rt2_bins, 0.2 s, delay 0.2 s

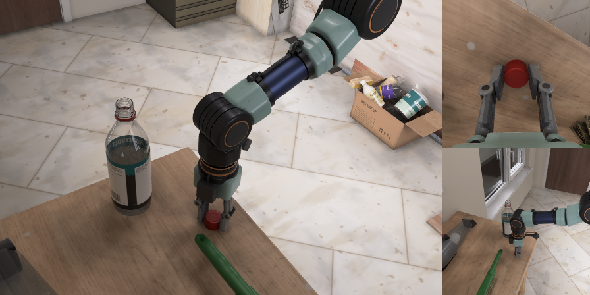R 458 26 19, 0 0 -100, -48 88 0, 33. Camera 823 510 750, -45 -59 -67, -83 55 7

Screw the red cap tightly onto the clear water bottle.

0 129 126 151 128 128 167 192
